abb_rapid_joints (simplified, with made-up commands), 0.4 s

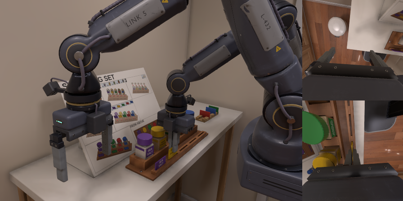R joints -75 74 -39 84 34 52 122, 360 182 53, 0 -1 -100, -100 5 0, 3. L joints 8 28 -42 87 4 57 -46, 398 516 157, 0 0 -100, 0 -100 0, 110. Torso joints 577. Base. Camera 59 808 427, 51 -81 -29, -84 -54 3
T_ROB_R: MoveAbsJ [-75.0,74.3,-38.9,83.6,34.0,51.6,122.1], v10, fine, tool0;
T_ROB_R: g_MoveTo 2.9;
T_ROB_L: MoveAbsJ [8.1,27.5,-41.7,87.3,4.3,57.1,-46.0], v10, fine, tool0;
T_ROB_L: g_MoveTo 110.0;
Set_torso [576.6];
Set_base [0.0,0.0,0.0];

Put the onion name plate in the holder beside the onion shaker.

T_ROB_R: MoveAbsJ [-74.5,75.3,-38.2,83.7,34.5,50.3,121.8], v30, fine, tool0;
T_ROB_R: g_MoveTo 0.0;
Set_base [0.2,-0.1,0.0];
